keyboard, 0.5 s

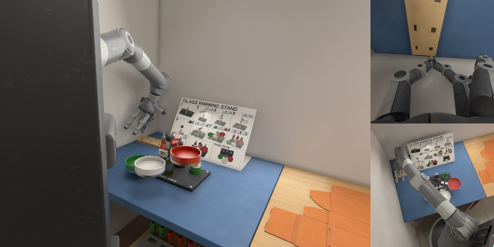R -220 400 1242, -34 94 10, -44 -6 -90, 3, tips 0 -14 175, 30 110 169, 0 12 178, -30 109 169. Base. Camera 499, 1 29 96, 100 -5 0

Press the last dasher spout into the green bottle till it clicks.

> d50 r69 s60 q10 x3 index 0 -3 1 ring 0 -7 3
